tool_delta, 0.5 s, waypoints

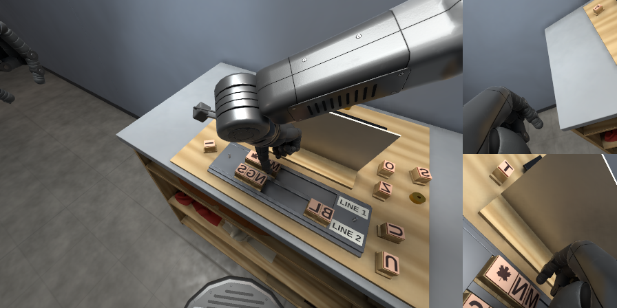R 94 352 264, 20 96 -17, 54 4 84, 23, tips 15 21 124, 15 73 125, 6 43 73, -10 40 65, -22 39 59. L -354 165 288, 0 100 0, -29 0 -96, 25, tips 15 -19 124, 15 -75 125, 6 -43 74, -10 -40 66, -21 -39 59. Base. Head 7 42. Camera 1271, -1 78 63, 100 2 0

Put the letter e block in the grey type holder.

R476481401491494473491t500508499i500494499m500500499r500500500l501500499 L501501499500500500501t500500500i500500500m500500500r500500500l499500499 B500500500
